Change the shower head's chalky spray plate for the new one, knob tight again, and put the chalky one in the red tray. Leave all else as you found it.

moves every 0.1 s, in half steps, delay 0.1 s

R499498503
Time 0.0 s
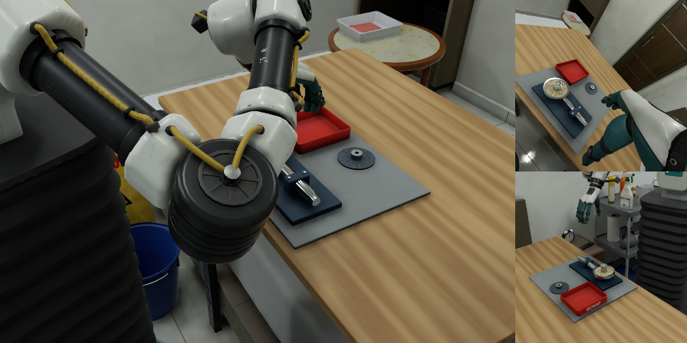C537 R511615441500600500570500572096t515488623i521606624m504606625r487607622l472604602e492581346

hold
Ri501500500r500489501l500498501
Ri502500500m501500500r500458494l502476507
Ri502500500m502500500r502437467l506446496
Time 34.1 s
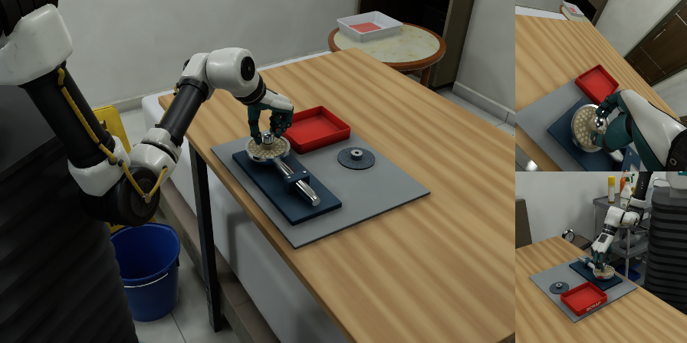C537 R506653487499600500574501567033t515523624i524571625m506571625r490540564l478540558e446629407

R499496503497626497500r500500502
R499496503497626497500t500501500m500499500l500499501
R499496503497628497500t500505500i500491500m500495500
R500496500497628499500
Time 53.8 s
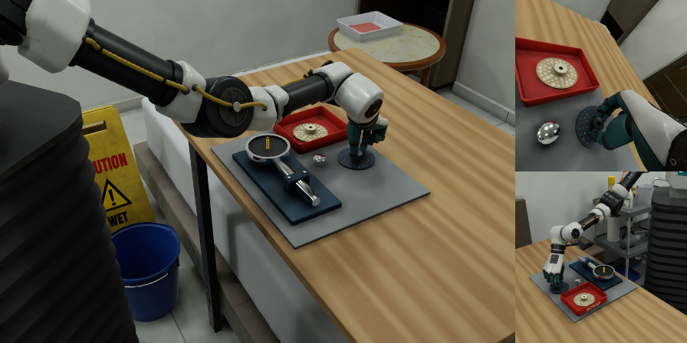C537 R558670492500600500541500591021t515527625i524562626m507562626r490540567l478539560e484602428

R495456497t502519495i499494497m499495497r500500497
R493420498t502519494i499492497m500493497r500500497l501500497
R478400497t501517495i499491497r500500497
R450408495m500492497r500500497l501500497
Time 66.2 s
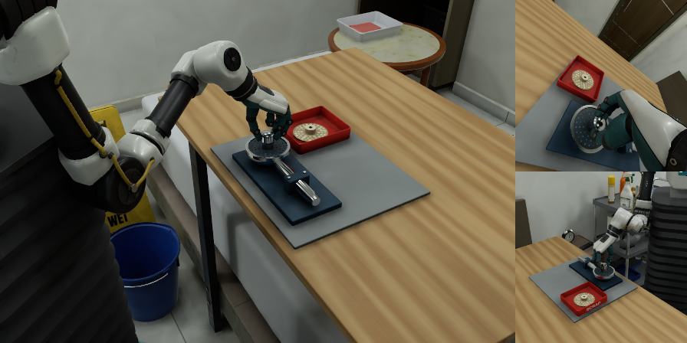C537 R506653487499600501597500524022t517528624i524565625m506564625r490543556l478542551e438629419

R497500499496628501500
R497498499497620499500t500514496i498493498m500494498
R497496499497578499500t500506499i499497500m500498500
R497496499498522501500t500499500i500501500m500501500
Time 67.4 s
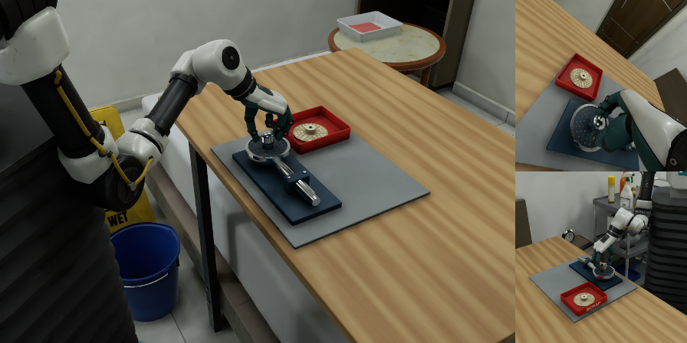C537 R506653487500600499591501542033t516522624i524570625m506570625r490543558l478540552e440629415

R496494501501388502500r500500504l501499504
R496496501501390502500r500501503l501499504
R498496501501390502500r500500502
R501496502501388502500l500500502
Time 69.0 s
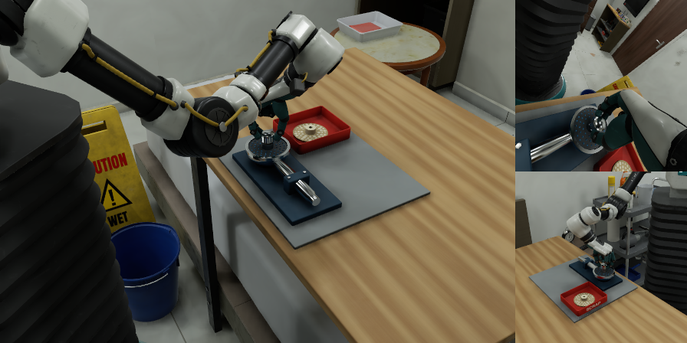C537 R506653488500600500406500534025t515526624i523566625m506566625r490540566l479539560e477610425

R497496499499538498500r500500497l501500497
R497496499499584498500r500500497l501500497
R497496497500612500500t501517495i499492498
R497498497500616500500r500500497l500500498
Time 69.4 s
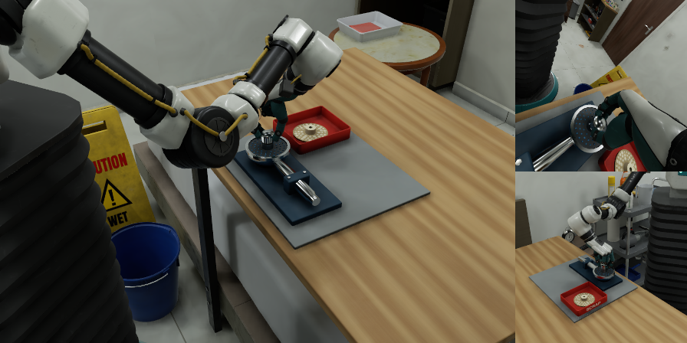C537 R507653488501600499418501558023t515528624i524566625m506566625r490540562l479539556e478612416

R496498499500616500500m500490496r500501497l500500498
R496498499502614499500
R496498499502612499500r500501498l500501498
R496498499499608498500
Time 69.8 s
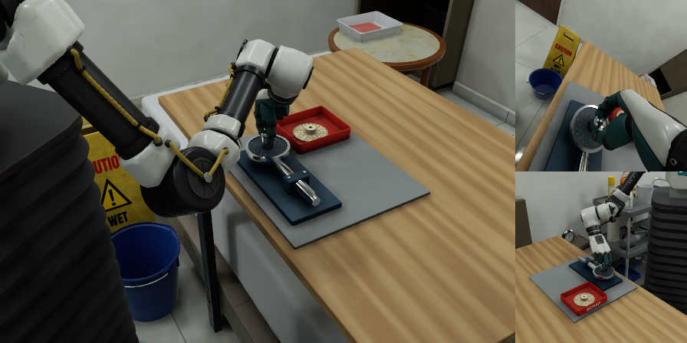C537 R506653487500600500485500599023t514528624i524566625m507566625r490540558l479539553e471618397

R498498501499608498500
R498498501499610498500t503517495m499489496r499501499l500501499
R497498499497610499500
R498498501497614499500
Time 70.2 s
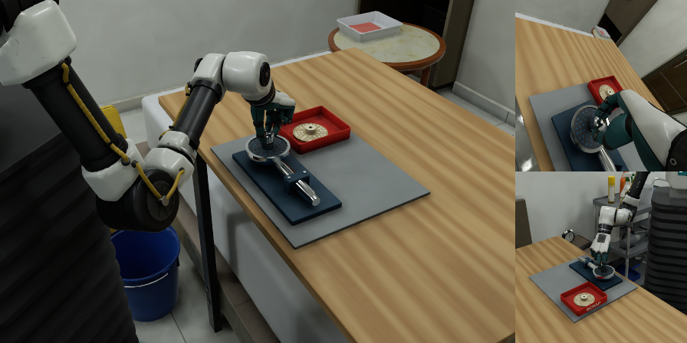C537 R506653487500600501549500587023t514528624i524566625m507566625r490541557l479540552e452627402

R498500501497622499500r500501499l500501499
R498498501496628499500
R498498501496630501500
R496500501498630501500
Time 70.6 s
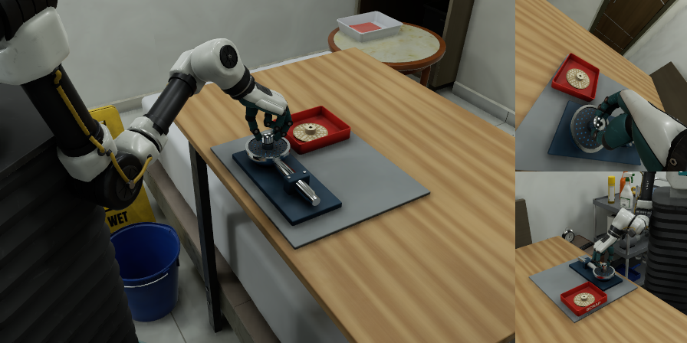C537 R506653487500600501597500524023t516528624i524566625m506565625r490542556l478542551e437628421

R498498501497628499500
R497498499497598499500t501509498i499496499m500495498
Rt500501500i500500501m500500501
R497498499500482500500t500498500i500502500m500502500
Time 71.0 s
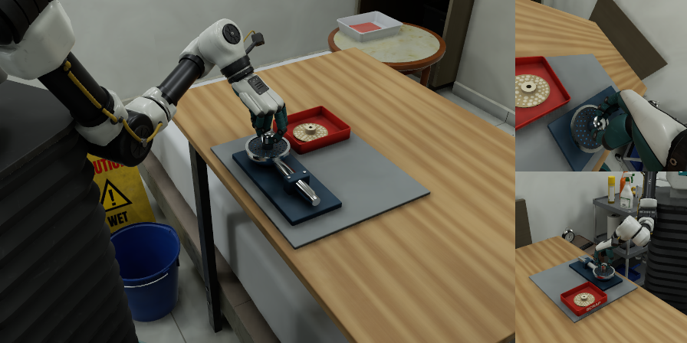C537 R506653488500600500576500435023t516528624i524566625m506565625r490542556l478542551e441621440

R497498499501424502500t500496500i500504500m500504500
R497498497500386500500i500504499m500504499
R497494497502374499500i500503500m500503500
R497494499502374499500t500498500m500502500r500500503l500498504
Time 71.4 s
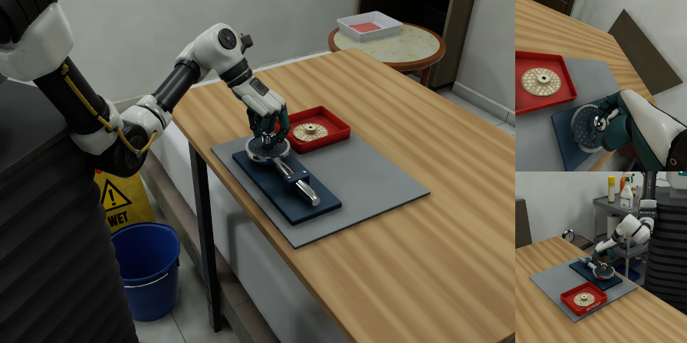C537 R506654488499600500591501459029t516525624i524569625m506568625r490542556l478542551e437625432

R498494501502372499500r500499504l500499503
R498496501502376499500m500501500r500498507l501498506
R498494501504382499500r500500504
R499494503504386499500t499500500r500500504l500500503
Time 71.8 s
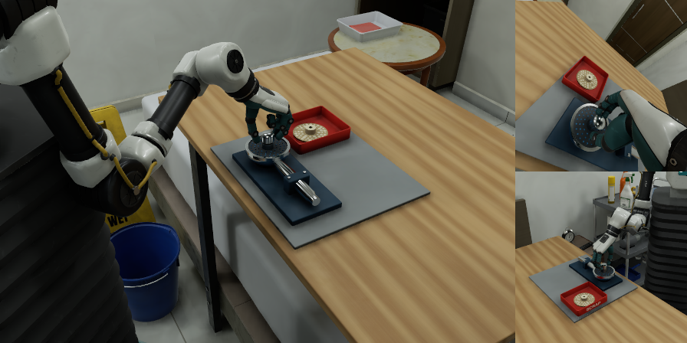C537 R506654487499600499585501553034t516522624i524571625m506571625r490541560l478540554e442629412

R497494503502388499500r500500502l500500502
R496494501503390501500r500500502
R496494501503386501500r500500502
R499494503503386501500l501500501
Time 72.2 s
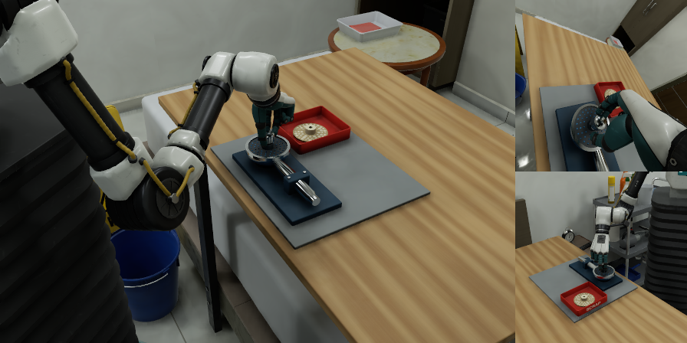C537 R506654487501600499523501597034t515522624i524571625m506571625r490541564l478539558e462623397

R499494503501384502500r500499501
R499492503501384504500
R499492504503384503500t500505500i500490500m500495500
R499494504503380501500
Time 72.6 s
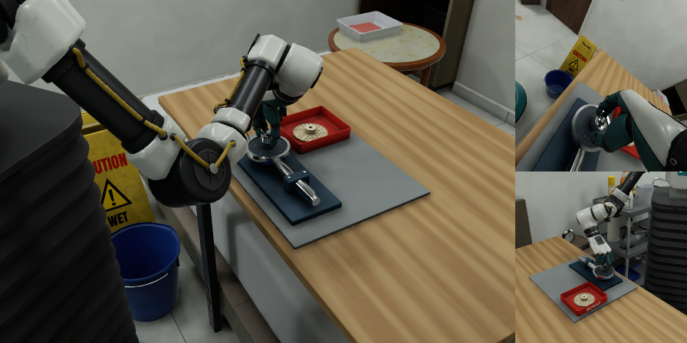C537 R506654487501600499446501584034t515522624i524571625m506571625r490540566l479539559e476615405

R497494503503400501500t500505500i500495500m500495500
R496492501501444502500t500505500i499501499m501500500
Rt500503499i499496499m500499499
R497494497t500510497i499491498m500496498r500500498l500500499
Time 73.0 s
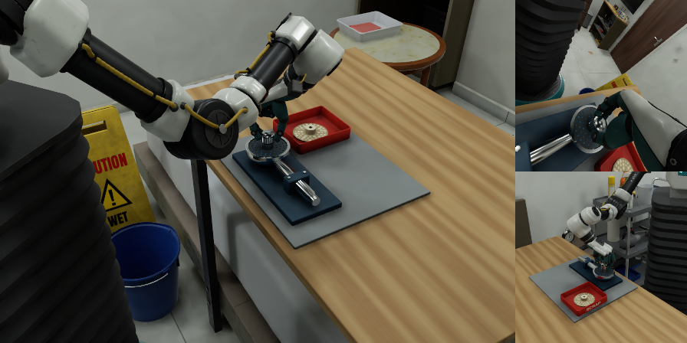C537 R506654488500600501406500535025t515526625i524566626m506566625r490540566l479539559e477610424

Rt500513496i499489498m499493498r500500497l500500497
R496496499500504500500i499491498
R497496499499542498500t501512497r500500497
R499496498499588498500r500500497l501501498
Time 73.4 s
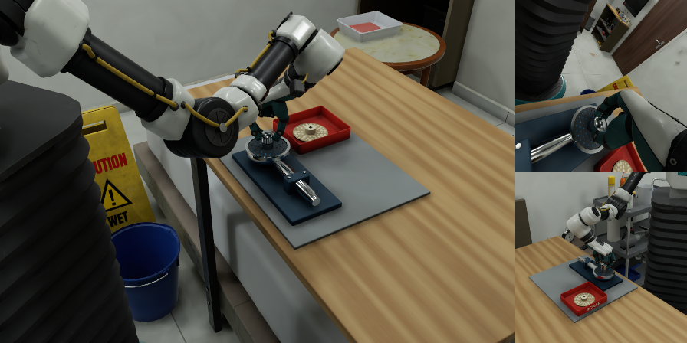C537 R506653488500600500406499534023t515527624i524564626m506566625r490540564l479539557e477610424

R499496496500612500500t502513497l501501498
R497496497500618500500t503515496i498491497m500495498r500500497l501501498
R497496499500618500500t504516495i498490497m500493497l500500498
R497496499500614500500t504517495i498489497m500492497r500501497l500500498
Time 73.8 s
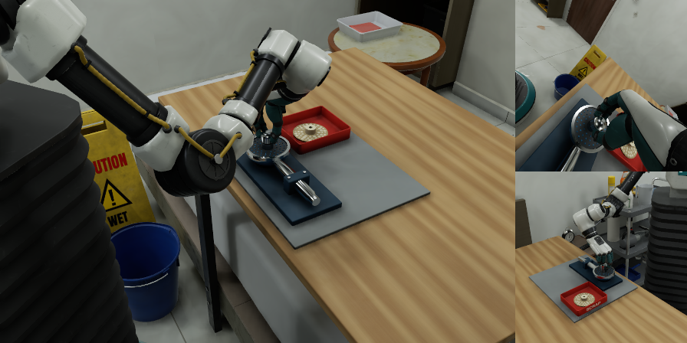C537 R506653487500600500440500580022t513528624i524564626m505566625r490540561l479540555e476615404

R496496499500610500500l500500498
R496496499499610498500l500501498
R496496499499608498500
R497498499499610498500r499501499
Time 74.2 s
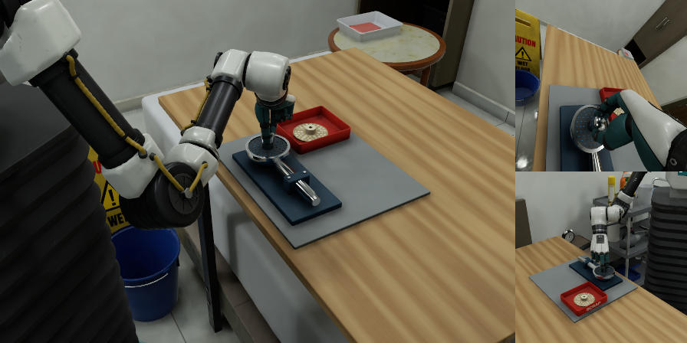C537 R506653487499600500524500597022t514529624i525565626m506566625r490541557l479541552e462623397

R498498501497612499500
R497498499497616499500
R497498499496622499500r500501499
R497498499496628499500
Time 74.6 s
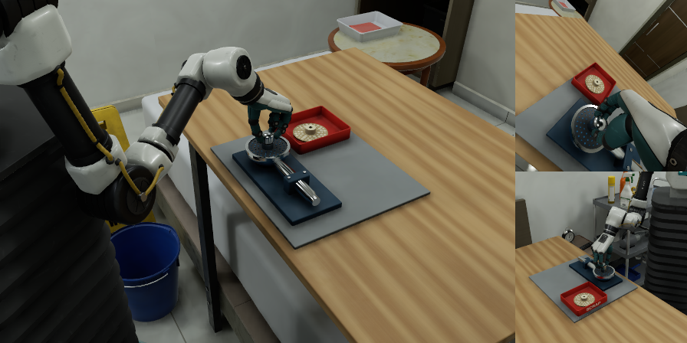C537 R506653487499600501579500561022t515529624i525565626m506565625r490542557l478541551e442629411

R496498501496628499500
R496498501497628499500t502515496m500494498
R497498499497626499500t502512496i498491497m500495498
R497496499497594499500t501506499i499495499m500498499
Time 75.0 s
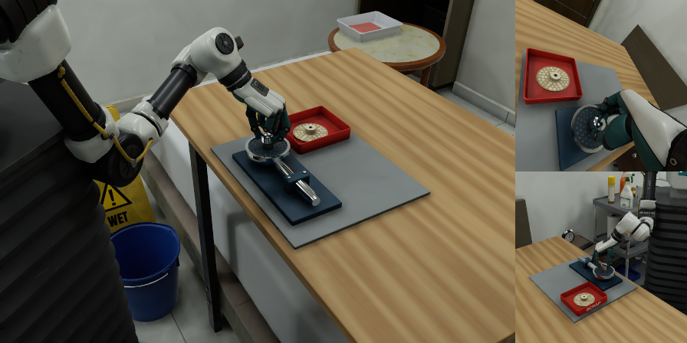C537 R506654488499600500597501477021t515528624i525565626m506565625r490542556l478541551e437625432

R497496499500540500500t501500500i500501500m500501500
R497496499501476502500t500498500i500503500m500503500
R497498497501418502500t501497500i500505500m500504500
R497498497500386500500t500495500i500508500m500506500r500499502l500499501
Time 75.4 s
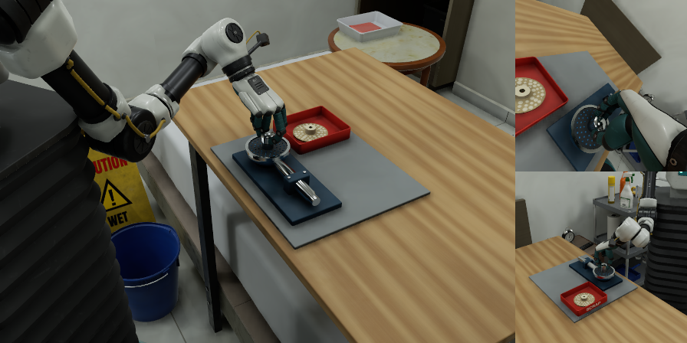C537 R506654488500600500574500433024t515527624i525565626m506566625r490542556l478541551e440621439

R497496497502374499500i499505499r500499504l500499503
R498494501502372499500t500498500m501502500r500497505l501497504
R498494501502372499500i499499500r500499506l501499505
R498494501504376499500
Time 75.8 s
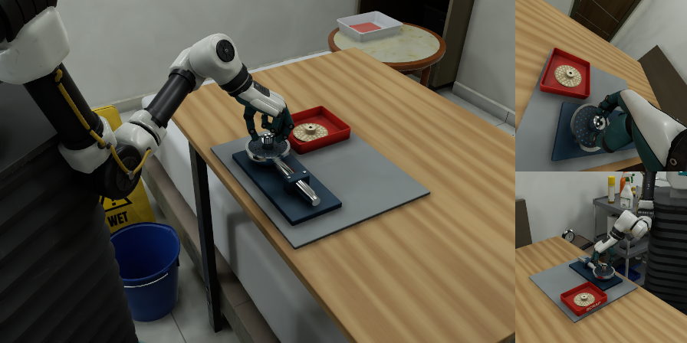C537 R506654487499600499599501515035t515522624i524572625m506572625r490541560l478540554e437628421

R498496501504382499500r500501503l500500502
R498496501502388499500r500500502l500500502
R498494501503390501500r500500502
R497494503503390501500l500500502
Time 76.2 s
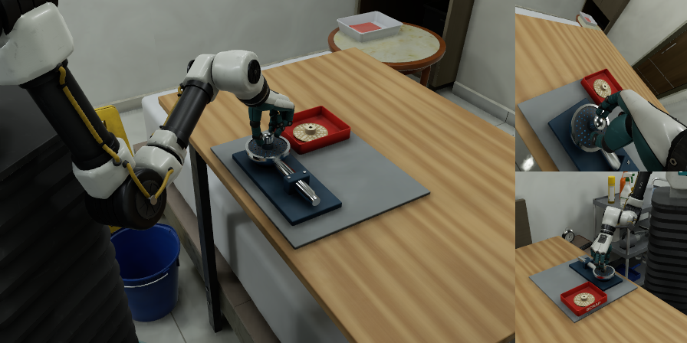C537 R506654487501600499556501583035t515522624i524571626m507572625r490540564l479539558e452627402

R499494503501388502500r500500501
R499494503501386502500
R499494503501384502500
R499494503503384503500t500501500i500498499
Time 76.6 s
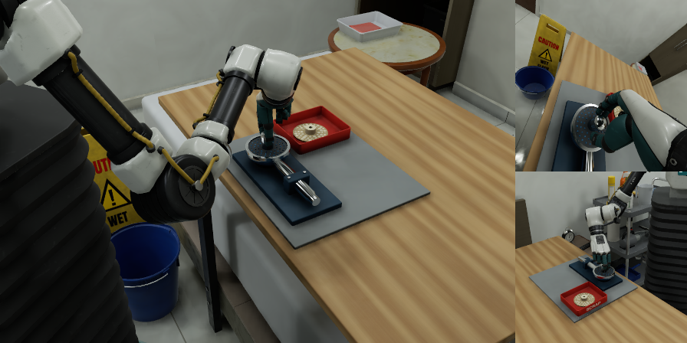C537 R506654487501600499482502598035t515522624i524571626m507572625r490540566l478539559e471618398

R499494503501384504500t500510500i500494499m500490500
R499494503501382502500i500495500
R497494503501406502500t500504500m500496500
R496494499501448502500t500502499i499500500
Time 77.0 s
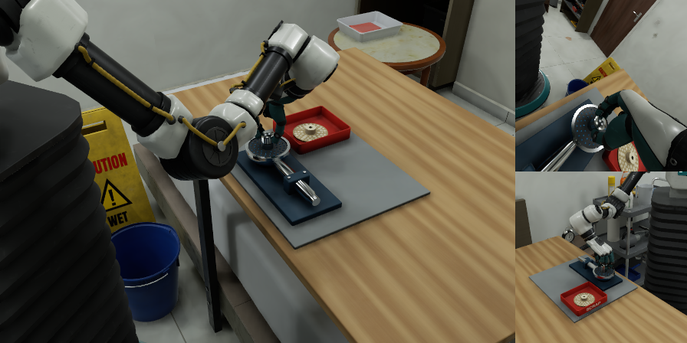C537 R507654487501600500416501554025t515528625i524567625m507567626r490540566l478539559e477612418

Rt499510497i499497499m500496498r500500498l501500499
Rt500517495i499494498m499493497r500500497l501500497
Rt500514497i500495499m499494498
R496494501500508500500t500513497r500500497l501500497
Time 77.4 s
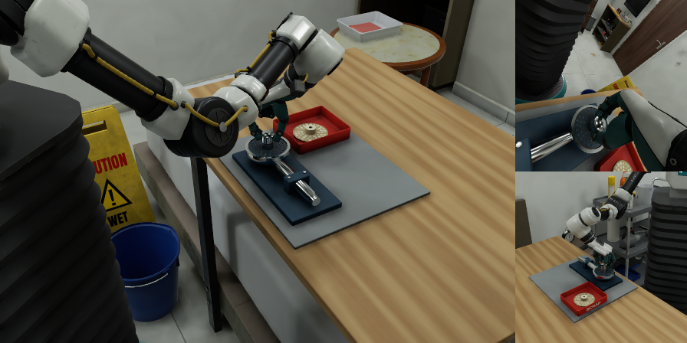C537 R506654487500600500406500533024t516527624i523567625m507566625r490540565l479539559e477610425

R496496501499548498500r500500497l501501497
R497496499499592498500
R497496497500614500500r500500497l500500498
R495496497501616502500t501515496i499494499m500493498l500500498
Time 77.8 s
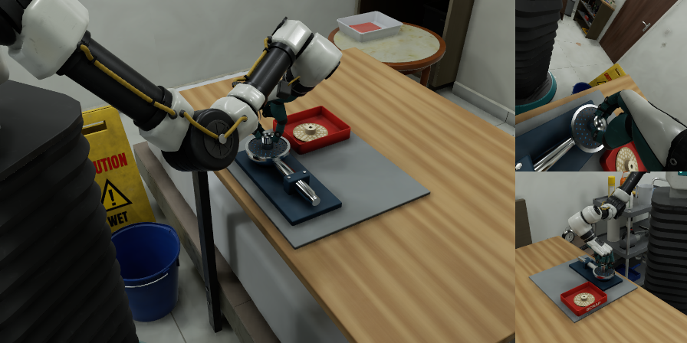C537 R507654488501600499421501561023t515528624i524566625m506566625r490540561l479540555e477612415

R496496499500616500500t502516495i499493498m500491497r500501497l500500498
R496496501500614500500t503518495i499492498l500501498
R496498501501612497500
R496496501501610497500r499501499l500501499
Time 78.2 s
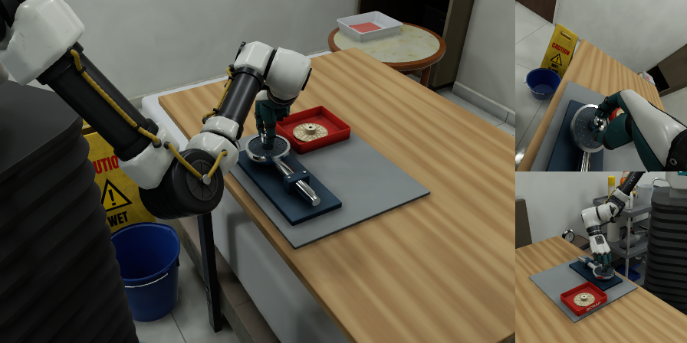C537 R506654487500600499479501598022t513529624i524566625m506566625r490541558l479540552e471618397

R498496501499608498500i498493498l500501499
R498498501497610499500
R498498501497610499500t504517494r500501499
R498498501497616499500
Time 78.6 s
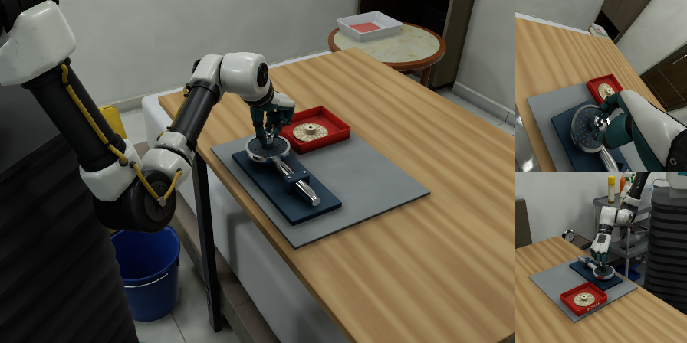C537 R506654487499600501552500585022t514529624i524566625m506566625r490542557l478541551e451627403

R498498501496622499500
R498498501496628499500
R498498501496630499500
R498498501498630501500t501514496i499494498m501494498r500501499
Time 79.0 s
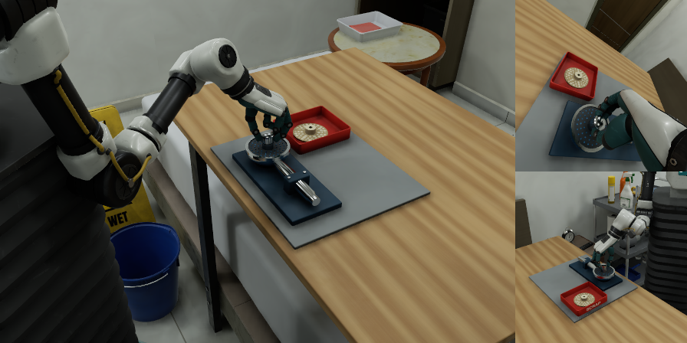C537 R506654487499600501600500509022t516529624i524566625m506566625r490542556l478541551e436628422

R498498501498628501500t500511497i499495498m501495498
R497496499497590499500t500505499i499498499m500498499
R497496499497534499500t501500500i500501500m499500500r500499500
R497496497500468500500t501498500i500503501m499502500
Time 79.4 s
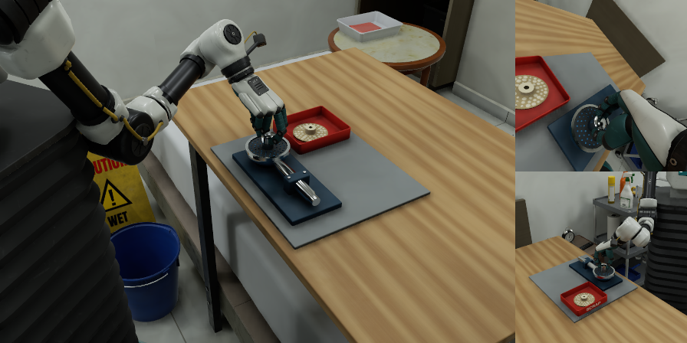C537 R506654488500600500578500437023t515529624i524566625m506566625r490543556l478541551e441620440

R497496497501414502500t501496500i500505501m500504500
R497496497501384502500i500504500m500504500
R499496498502374499500i500502500r500500501
R500496500502372499500t500498500r500500503l500499503
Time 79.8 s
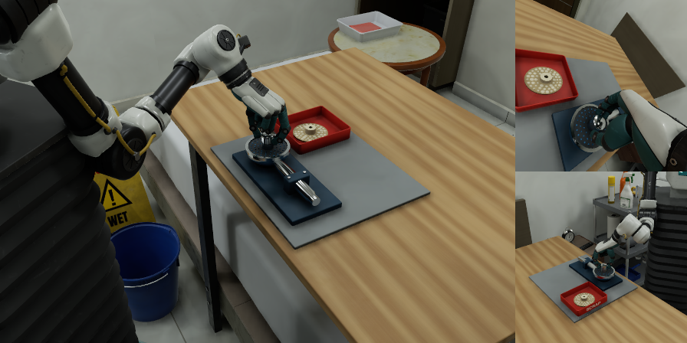C537 R506654487499600499596501473031t516524624i524571626m506570625r490542556l478541551e437625431

R498496501502372499500m501501500r500499503
R498494501502376499500t499499500r500498506l501498506
R498494501504382499500r500500504l500500504
R496496501504388501500r500500503l500500502
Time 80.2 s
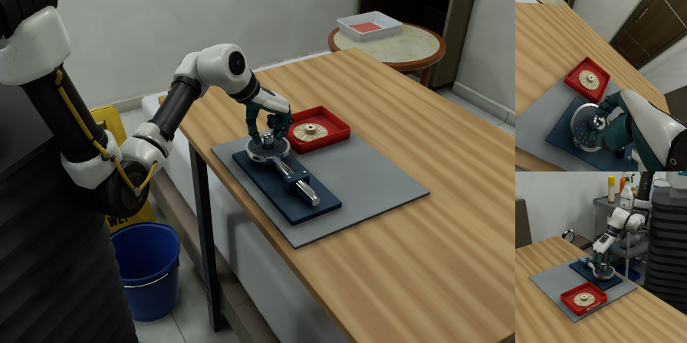C537 R506654487500600499588501548033t516523624i524571626m506571625r490541559l478540553e443629411

R496496501503390501500r500500502l500500502
R497494503501390502500r500500502
R499494503501388502500r500500502
R499494503503386501500r500500502l500500501
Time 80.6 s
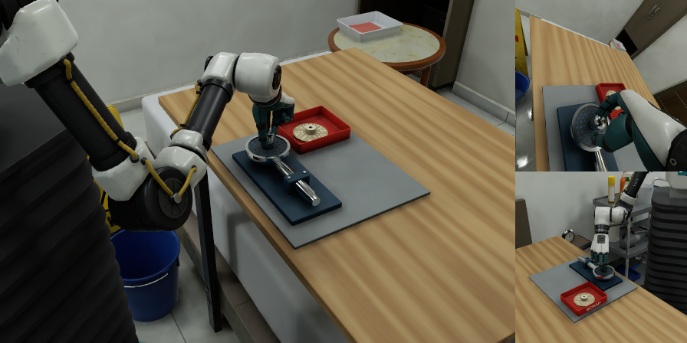C537 R506654487501600499519501598034t515523624i524571626m506571625r490541564l478540558e463623397

R499496503503386503500
R499494503501386504500t500502500i500497500m500498500l501500501
R499494503501384502500t500505500i500495500m500490500
R499494503501382502500i500494500m500495500
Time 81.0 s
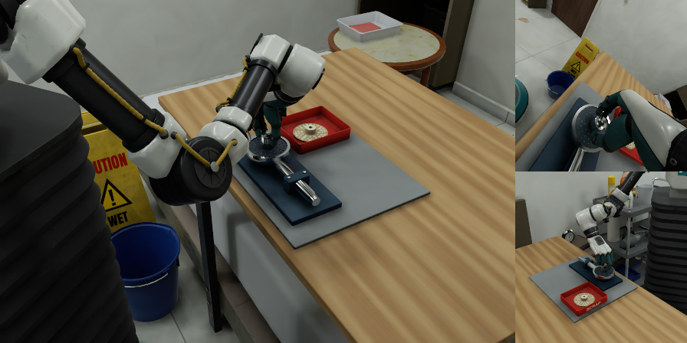C537 R506654487501600499443501582033t515523624i524570626m506571625r490541565l478540559e476615406

R497494503501408502500t500504500i500494500m500501500
R496492499501452502500t500499500i500499500m500498499
Rt501507498i499496498m500495498r500500499
Rt501514497i499494498m500491498r500500497l500500497
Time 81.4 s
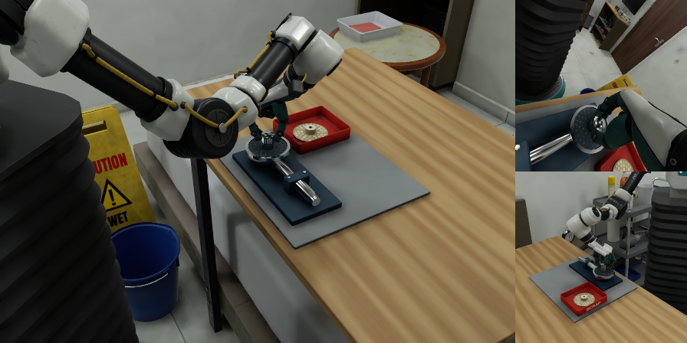C537 R506654488500600500407500536026t515526625i524566626m506568625r490541566l479540559e477610425

Rt500509498i500497499m500496499
R498496501500512500500t501510497i500496499m500494498r500500497
R498496501499554498500t501512497i499495499m499493498r500500497l501500498
R497496499499594498500l501501498
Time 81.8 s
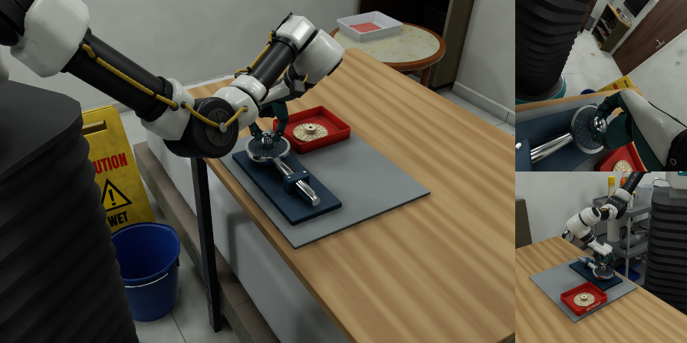C537 R506654488500600500407500536023t515527624i524565625m507566625r490541563l479540556e477610424

R497496497500614500500t501514496i499493498m499492497r500500497l501501498
R497496497500618500500t501516496i499491498m500491497l500500498
R497498499500614500500t502517495m500490496r500501497l500500498
R497498499500612500500l500500498
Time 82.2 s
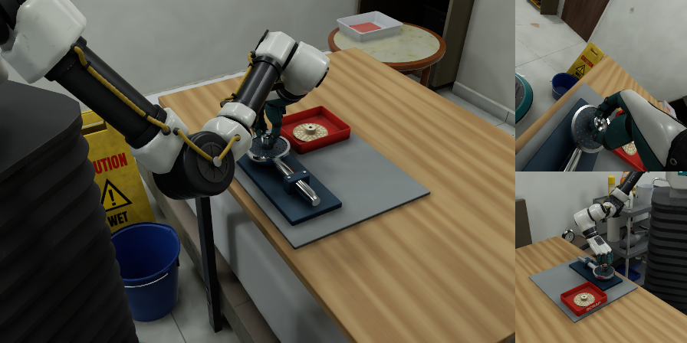C537 R506654487500600499453501588022t514528624i524565625m506566625r491541559l479540554e475615403

R496498499500610500500r499501498
R496498499499610498500r499501498l500501499
R497498499499608498500
R497498499497610499500
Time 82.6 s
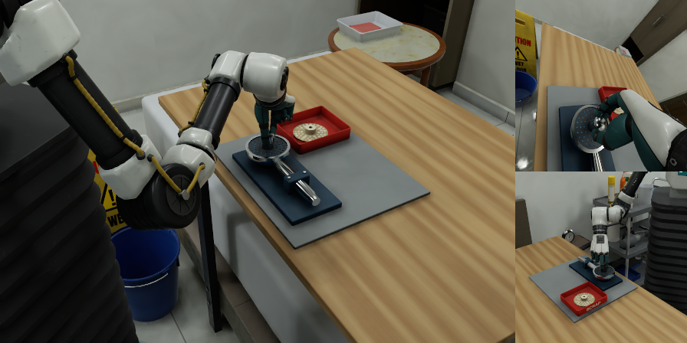C537 R506654487499600500528500596022t515528624i524565626m506565625r490542557l479541552e461623397

R497498499497612499500
R497498499496616499500
R497498499496624499500
R496498499496628499500
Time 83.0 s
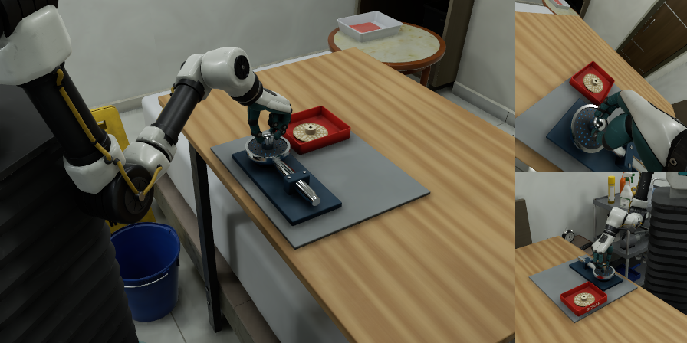C537 R506654487499600501588500548022t515528624i524565626m506565625r490542556l478541552e441629412

R496498501496626499500t500513497i498493498m500493498r500501499l500501499
R496498501497626499500
R496498499498624501500t500512497
R497496499498586501500t501506499i500497500m500497499l500499500
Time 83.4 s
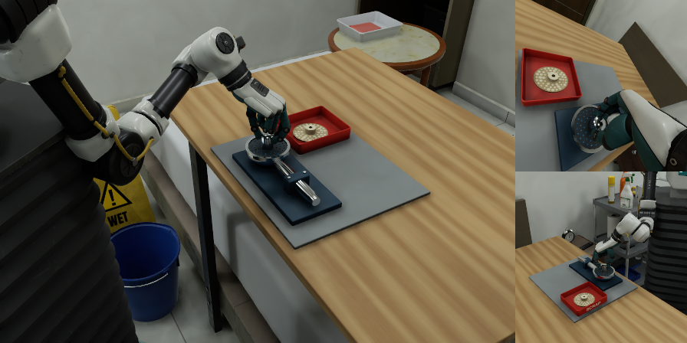C537 R506654488500600500593500463022t515528624i524565625m506565625r490543556l478542551e437624433

R497496497498528501500t501500500i501501500m500501500r500499501l500499501
R495498497500462500500t501498500i500503500m500503500
R495498497502410499500t500496500i500505500m500505500
R497496499502382499500t499495500i499506500m500505500r500499503l501499502
